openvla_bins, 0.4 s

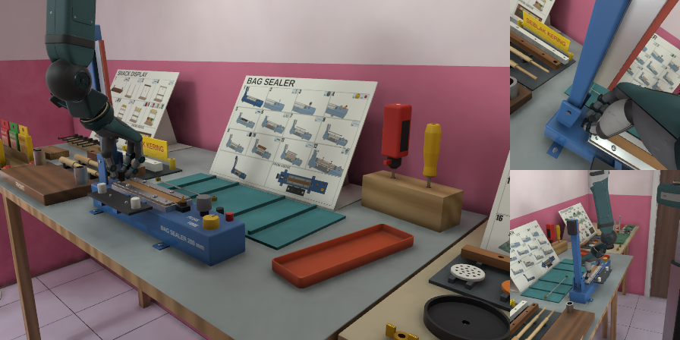R -289 4 952, -16 91 39, 73 -16 66, 10, tips 15 35 125, 24 59 126, 7 60 126. Base. Camera 1138, -1 -96 -26

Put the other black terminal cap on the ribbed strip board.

127 125 128 128 128 128 0 128 134 126 127 124 127 127 124 127 128 128 128
